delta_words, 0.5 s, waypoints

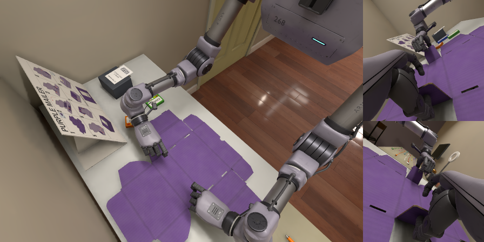R -58 692 275, 24 89 -39, 47 -45 -76, 26, tips 15 18 108, 23 74 109, 5 43 75, -11 40 66, -27 38 60. L 86 692 113, -35 89 28, 70 45 -56, 27, tips 15 -18 108, 23 -75 109, 5 -44 74, -11 -40 66, -27 -38 59. Base. Camera 746, 4 85 52, 100 -4 0

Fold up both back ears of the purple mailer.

R right 39 down 5 near 44 tipnear 12 tipright 8 close 1t501500500i500500500m500499500r500500500l500500499 L left 39 down 4 away 44 tipaway 9 tipleft 11 close 1t500500500i500500500m500500499r500501500l500501500 B500500500
